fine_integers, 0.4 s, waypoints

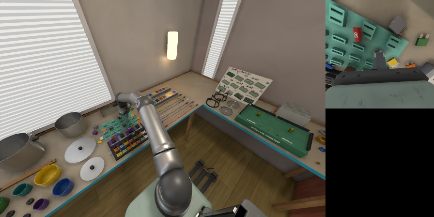R 731 -93 29, 0 0 -100, 50 -87 0, 0. Base. Camera -5 97 773, 56 -47 -68, -65 -76 0
73095,-9315,2896,30336,8110,-23,0,0,0,0

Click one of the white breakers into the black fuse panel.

73426,-9184,4170,30352,7956,15,47,23,-20,1
